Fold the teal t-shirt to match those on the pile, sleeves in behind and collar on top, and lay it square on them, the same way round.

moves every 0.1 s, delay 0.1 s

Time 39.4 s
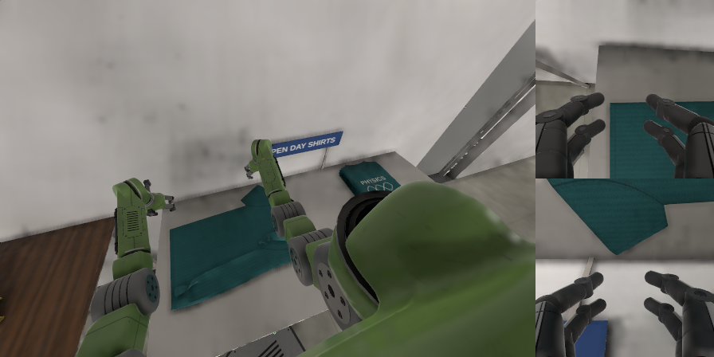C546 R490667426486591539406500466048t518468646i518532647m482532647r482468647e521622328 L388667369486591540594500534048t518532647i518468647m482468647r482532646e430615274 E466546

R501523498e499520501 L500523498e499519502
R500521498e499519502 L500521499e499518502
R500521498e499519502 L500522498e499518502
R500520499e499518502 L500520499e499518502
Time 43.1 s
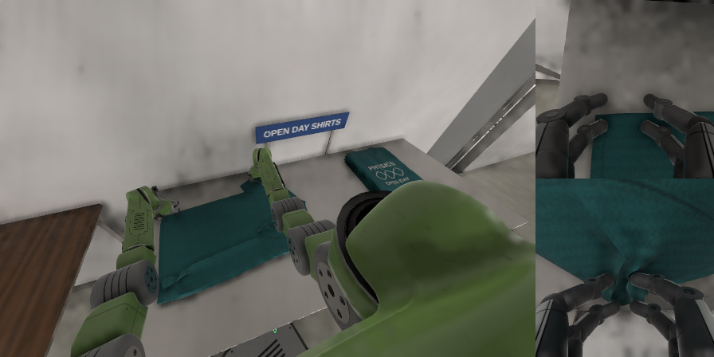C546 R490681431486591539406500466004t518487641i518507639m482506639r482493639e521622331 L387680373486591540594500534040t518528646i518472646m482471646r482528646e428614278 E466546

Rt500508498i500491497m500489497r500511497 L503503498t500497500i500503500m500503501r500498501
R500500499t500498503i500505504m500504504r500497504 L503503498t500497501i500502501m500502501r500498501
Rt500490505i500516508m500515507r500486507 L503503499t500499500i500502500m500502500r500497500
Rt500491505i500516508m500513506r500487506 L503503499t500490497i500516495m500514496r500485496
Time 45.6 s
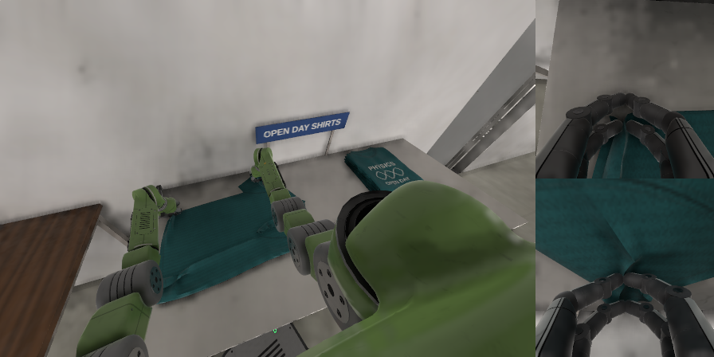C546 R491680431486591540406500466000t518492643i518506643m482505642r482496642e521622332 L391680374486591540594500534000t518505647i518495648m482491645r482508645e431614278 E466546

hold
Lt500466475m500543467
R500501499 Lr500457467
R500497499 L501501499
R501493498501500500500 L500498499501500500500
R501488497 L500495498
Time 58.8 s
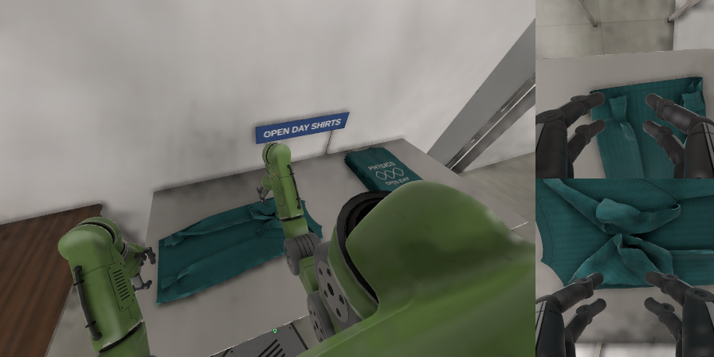C546 R509654378496599511406500467048t518468647i518532646m482532647r482468647e530626304 L406656298496600502476497597048t518532647i518468647m482468647r482531647e445625237 E466546

R498500503498500499500 L500500488499493497500
R499500502
L500501497
Re500501501 L500501499500500500500e501490499
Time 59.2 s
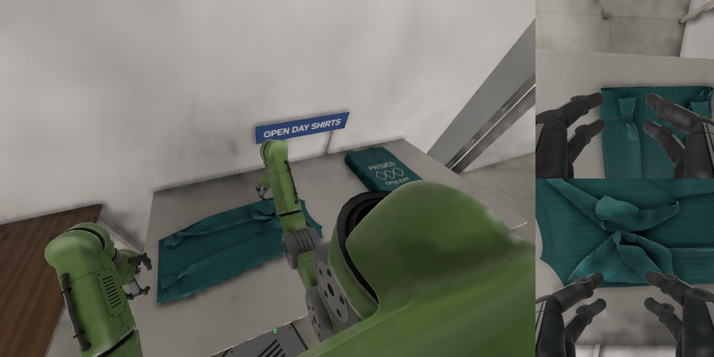C546 R508654379497600508406500467048t518468647i518532646m482532647r482468647e529625306 L406655294500600500467500594048t518532647i518468647m482468647r482531647e445622234 E466546

hold
hold
hold
R494503501
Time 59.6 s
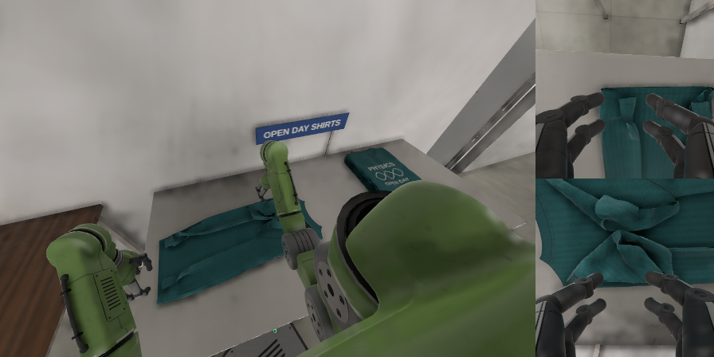C546 R508655379497600508406500467048t518468647i518532646m482532647r482468647e529626307 L406657294500600500467500594048t518532647i518468647m482468647r482531647e446621233 E466546

R488506502e495498505
R482509503e493497505
R479510504e491497506
R478511504500500500500e490499506
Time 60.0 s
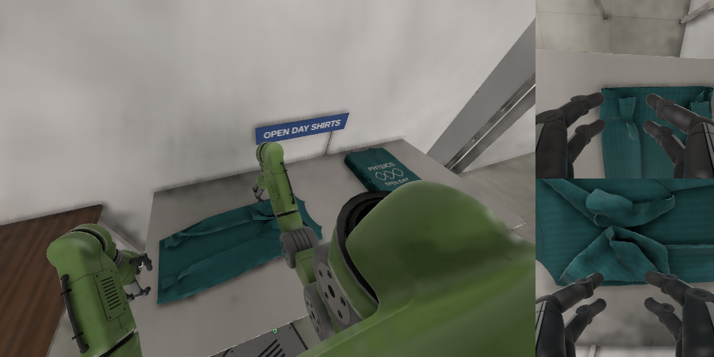C546 R503658380497600508406500467048t518468647i518532646m482532647r482468647e527626308 L405657294500600500467500594048t518532647i518468647m482468647r482531647e446621233 E466546

R479510504
R481509503
R485506503
R492504501
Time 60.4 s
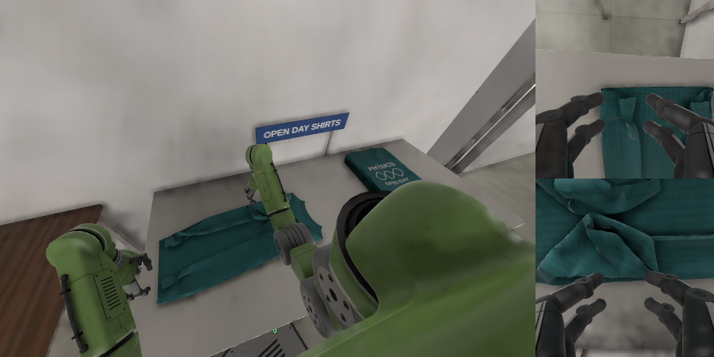C546 R495662382498600508406500467048t518468647i518532646m482532647r482468647e523626310 L406656294500600500467500594048t518532647i518468647m482468647r482531647e446620233 E466546

R498502499
hold
hold
R497500498500496500500t500502500i500498500m500498500r500502500 L501501499500498500500t500498500i500502500m500502500r500498500
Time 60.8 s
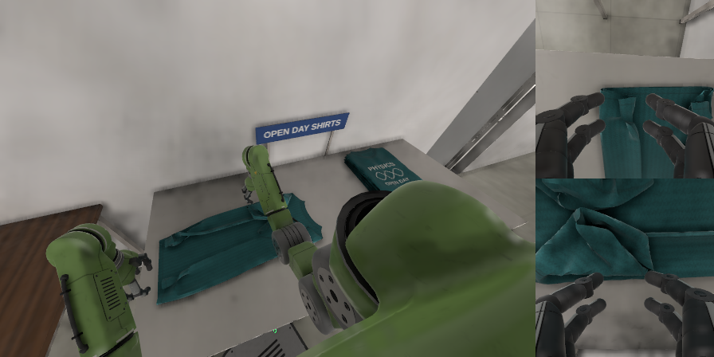C546 R492663383497600508406500467048t518468647i518532646m482532647r482468647e522626311 L406656294500600500467500594048t518532647i518468647m482468647r482531647e446620233 E466546

R493499496500493499500t500504499i500494499m500494499r500507499 L501502498500496500500t500496499i500506499m500506499r500494499
R491499495500491499500t500502500i500499500m500498500r500502500 L501502498500496500500t500498500i500502500m500502500r500499500
R490499495499490500500e497499500 L502502498500496500500e501496499
R489499494499490500500e495496502 L502502498500495500500e501496499
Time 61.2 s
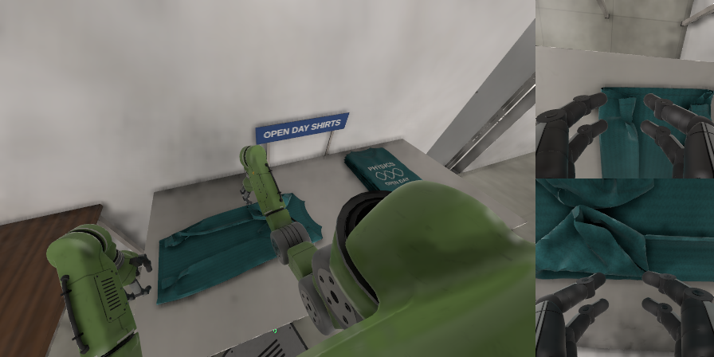C546 R490662382497600508409501459042t518471646i518528646m482529646r482472646e521626310 L406657294500600500463500593041t518529646i518472646m482472646r482528646e446621233 E466546

R489498494499489499500e495494500 L502502498500494500500i500499500
R489499493500489499500 L502503499500494500500
R488499494500488499500 L502503499500494500500
R487499493499487499500 L503503498500494500500
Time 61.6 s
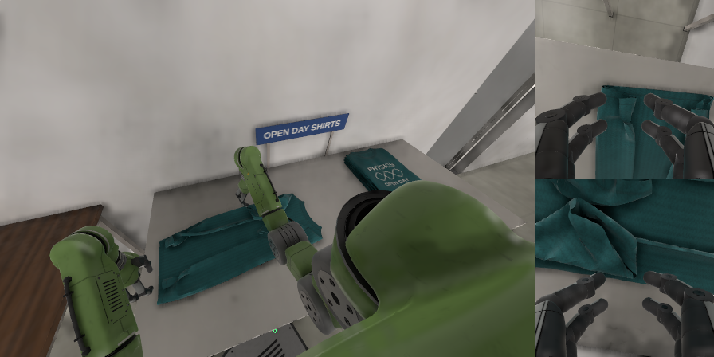C546 R485662380497600506417501445044t518470647i518530646m482530647r482471647e519625310 L407658294500600500455500589043t518530647i518471647m482471646r482530647e446621232 E466546

R485499493499487500500 L503502498500494500500
R485499492499486500500 L502502498500493500500
R485499492499486499500 L502502498500493500500
R485499492499485499500 L503503498500493500500
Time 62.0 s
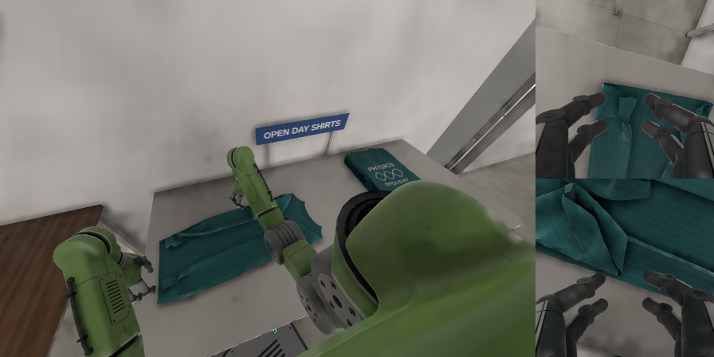C546 R479662377497600504429501429044t518470647i518530646m482530647r482470647e517624310 L408659293500600500447500585043t518530647i518470646m482471646r482530647e447622232 E466546

R483499491500485499500 L503503498500492500500
R483499491500484499500 L503503498501492500500
R482499490499484499500 L503503498501492500500
R482499490499483500500 L502503498500492500500
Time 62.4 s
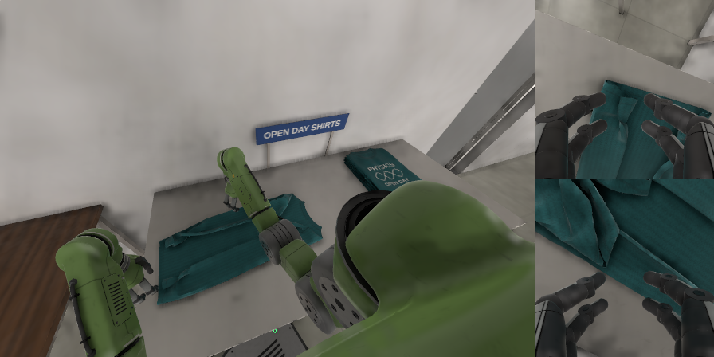C546 R472661373499600503447502415044t518470647i518530646m482530647r482470647e513622310 L409660293500600500438500578043t518530647i518470646m482471646r482530647e448624231 E466546

R481499490499483500500 L502503498500492500500
R481500490499483499500 L503503498500491500500
R480500489499482499500 L503503498500491500500
R480501489499482499500 L503503499500491500500
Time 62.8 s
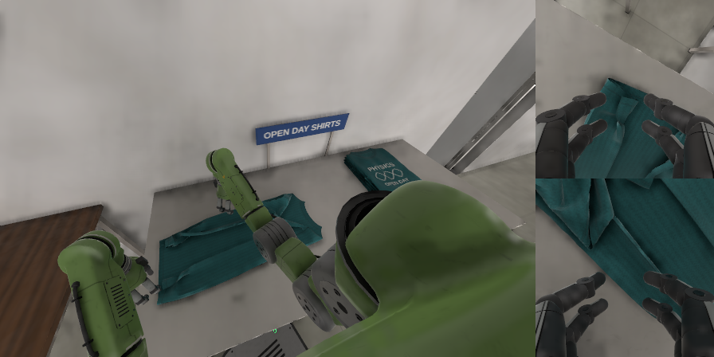C546 R463661369499600501470501405044t518470647i518530646m482530647r482470647e509619310 L409661292500600500428500570043t518530647i518470646m482471646r482530647e448626231 E466546

R479500489500482500500 L503503499500491500500
R478501487500481500500 L503504499500491499500
R478500487500481501500 L503504499500491499500
R477501487500481501500 L503503499500490500500
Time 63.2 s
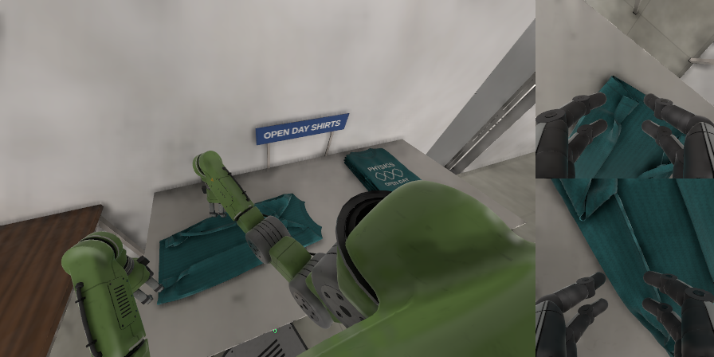C546 R454661365500600500497500400044t518470647i518530646m482530647r482470647e505617309 L411662292500600500420500559043t518530647i518470646m482471646r482530647e448627230 E466546

R477501486500481500500 L503503499500490500500
R476501486500481500500 L503504499500491500500
R476501486500481501500 L503504500500491500500
R477501486500480501500 L503503500500490500500
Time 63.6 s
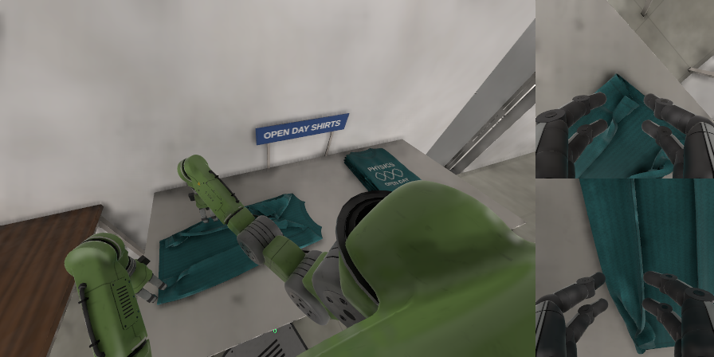C546 R444661359500600500526500403044t518470647i518530646m482530647r482470647e499615308 L412663292500600500412500547043t518530647i518470646m482471646r482530647e449629230 E466546

R477501486500480500500 L502503500500490500500
R478502486500481500500 L502504499500490500500
R478501487500481501500 L503504499500491500500
R479502487500481501500 L503504499500491500500
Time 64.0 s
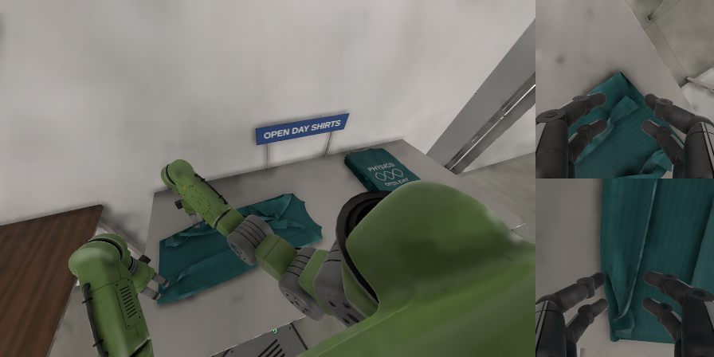C546 R434661353501600500552499415044t518470647i518530646m482530647r482470647e494612307 L412664292500600500406500534043t518530647i518470646m482471646r482530647e449630230 E466546

R480501488500481501500 L503504500500491500500
R482502489500482500500 L503503500500491500500
R483501490500482500500 L503503500500491500500
R484502490500482501500 L502504500500491500500
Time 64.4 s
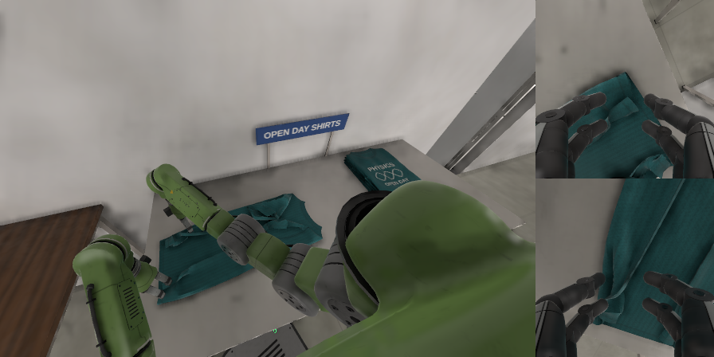C546 R425662349501600499574499433044t518470647i518530646m482530647r482470647e488610306 L413665292500600500402500521043t518530647i518470646m482471646r482530647e449631230 E466546

R485503490500483501500 L502504500500491500500
R485504491500483501500 L503504500500491500500
R486503492501483501500 L503503500500491501500
R487503492501484501500 L503503500500492501500
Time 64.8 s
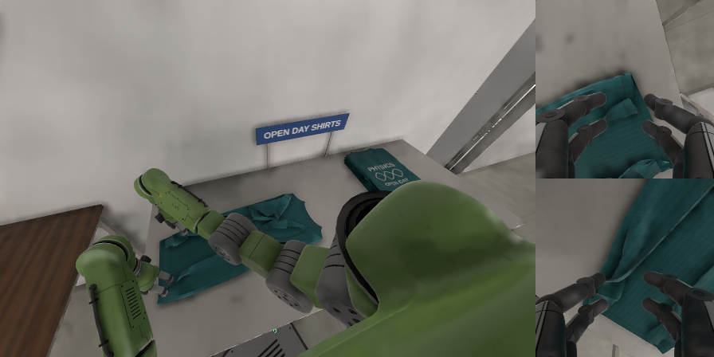C546 R418663345500600499589499454044t518470647i518530646m482530647r482470647e484607305 L414667292500600500400500507043t518530647i518470646m482471646r482530647e450632230 E466546

R487505491500484500500 L503504500500492500500
R488504492500484500500 L502504500501492500500
R489505493500485500500 L502503500501492500500
R489505493500486501500 L502503500500493500500
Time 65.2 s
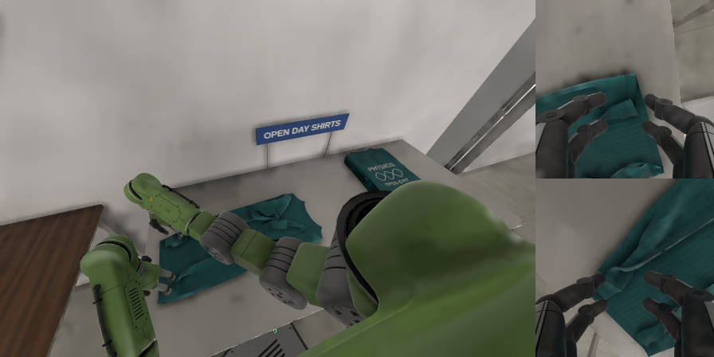C546 R412665341501600500597499477044t518470647i518530646m482530647r482470647e479605304 L415668292500600500400500495043t518530647i518470646m482471646r482530647e450634230 E466546

R490505493500486501500 L503503500500493500500
R491505494500486501500 L503503500500493500500
R491504495500487500500 L502503500500493500500
R492505495500488500500 L502503500500494500500
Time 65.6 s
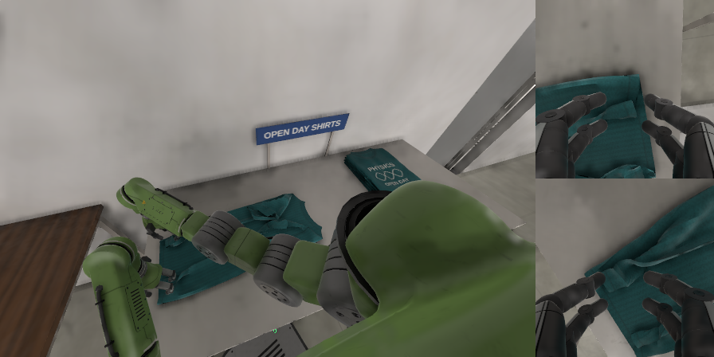C546 R407667339500600500600500498044t518470647i518530646m482530647r482470647e476602304 L415669293500600500401500484043t518530647i518470646m482471646r482530647e450635229 E466546

R493505495500488501500 L502503500500494500500
R494505495500489501500 L502503500500494500500
R494504496500489500500 L502503500500495500500
R495504496500490500500 L502502500500495500500
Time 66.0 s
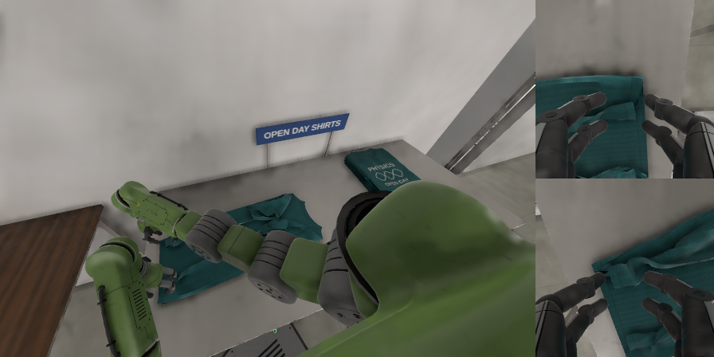C546 R403669337500600500599500516044t518470647i518530646m482530647r482470647e473600303 L416670293500600500403500475043t518530647i518470646m482471646r482530647e450636229 E466546

R495504496500491501500 L502502500500495500500
R496504496500491501500 L502502500500496500500
R497503497500492500500 L502502500500496500500
L502502500
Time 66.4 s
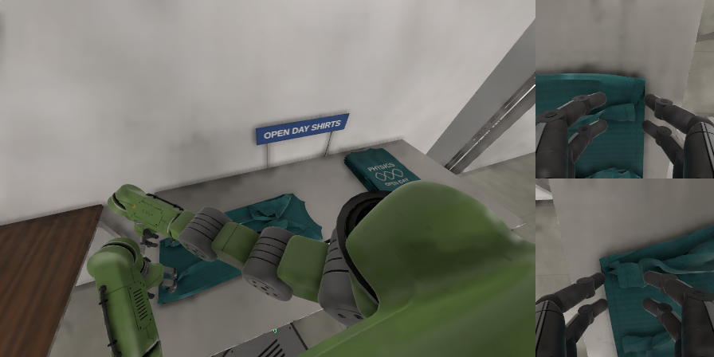C546 R401670335500600499595500530044t518470647i518530646m482530647r482470647e470598303 L416670293500600500405500468043t518530647i518470646m482471646r482530647e450636229 E466546

hold
hold
hold
hold
hold
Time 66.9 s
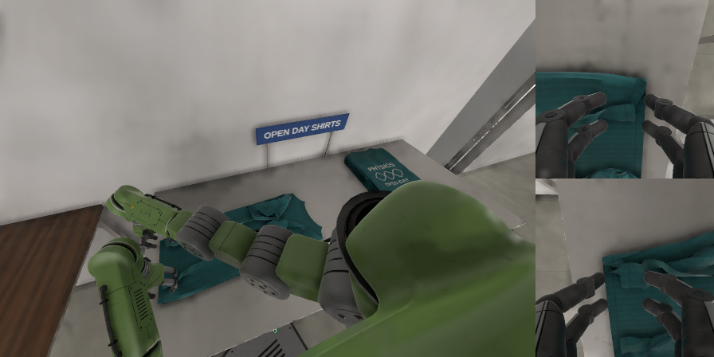C546 R400671335500600499594500533044t518470647i518530646m482530647r482470647e469597303 L416671293500600500406500466043t518530647i518470646m482471646r482530647e450637229 E466546

L502501500
R502500500
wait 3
R502504499 L501505499
R503508499 L502509499
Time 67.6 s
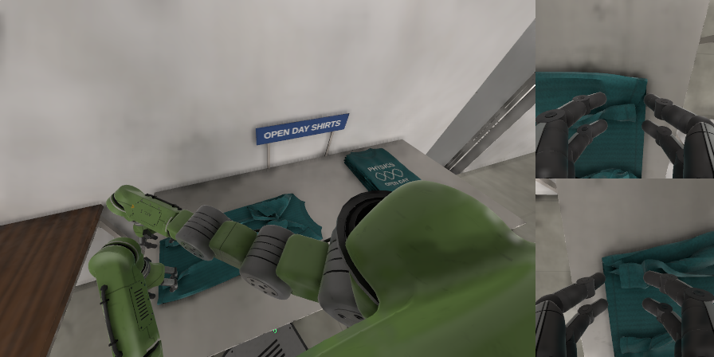C546 R400671335500600499594500533044t518470647i518530646m482530647r482470647e469597303 L417671293500600500406500466043t518530647i518470646m482471646r482530647e451637229 E466546

R503511500 L502511500e501503499
R502512500 L501512501e501501498
R502513500 L501513500
R502513500 L501513500
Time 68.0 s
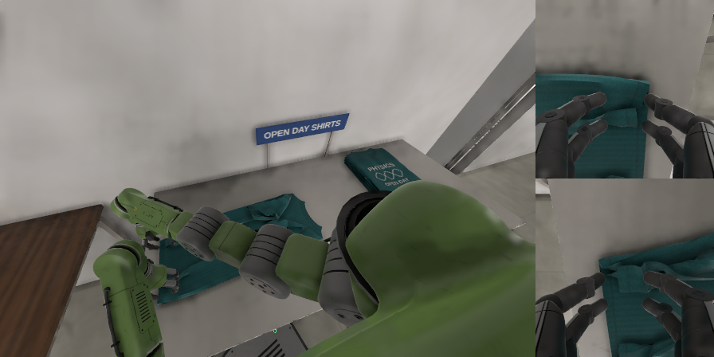C546 R401675335501600499594500533044t518470647i518530646m482530647r482470647e469598303 L417675293500600500406500466043t518530647i518470646m482471646r482530647e451638229 E466546

R502513500 L501513500
R502512500 L501513500
R502511499 L502512499
R501509499 L501509499
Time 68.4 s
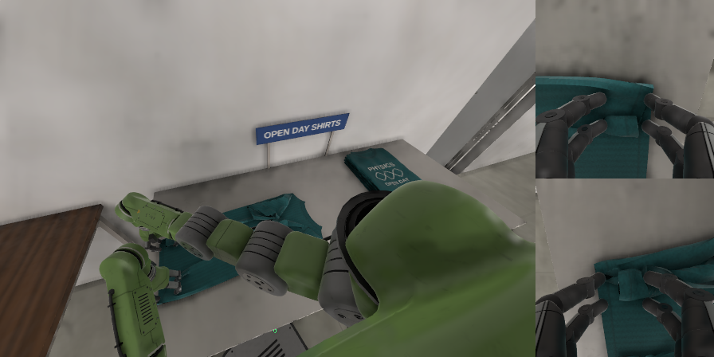C546 R401680335501600499594500533044t518470647i518530646m482530647r482470647e468598304 L417680293500600500406500466043t518530647i518470646m482471646r482530647e451641228 E466546

R501507499 L501507500
R502506499 L501507500m500499500
Ri500499501e500498500
Ri500499501 L501506499
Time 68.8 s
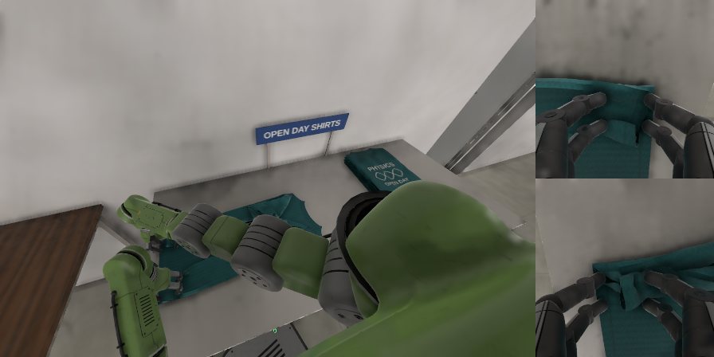C546 R400682336500600500594500533044t518470647i518531646m482530647r482470647e467596305 L416682294500600500406500466043t518530647i518471646m482471646r482530647e451642228 E466546

Li500499501
Lt500501500m500498501
Li500498501
hold
R501505499 L501506499501500498500m500497502
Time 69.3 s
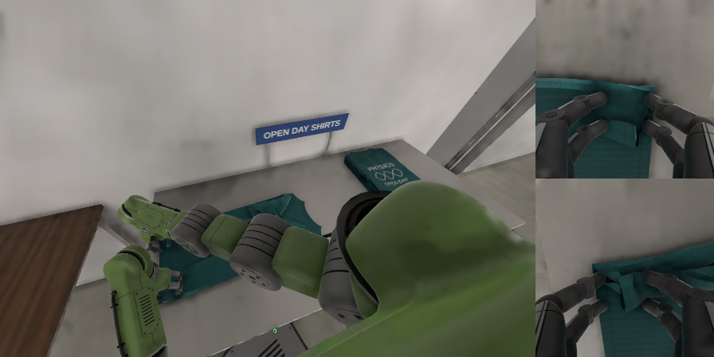C546 R400682336500600500594499533044t518470647i518530646m482530647r482470647e466596305 L416683294500600500406500466043t518530646i518471646m482471646r482530647e451642228 E466546

R501505499500499500500t500502500i500498501m500498500r500502500 L500505499502500495500t500498501i500500501m500500502r500498500
R502505500t500505499i500493499m500493498r500508498 L501505499t500494499i500508498m500507499r500490498
R503505500499500500500t500511497i500484496m500483495r500517495e505509500 L502506499t500486497i500520494m500519494r500479494
R504505500t500519494i500472491m500473490r500527490e506513499 L504506500t500478492i500533487m500532487r500468487
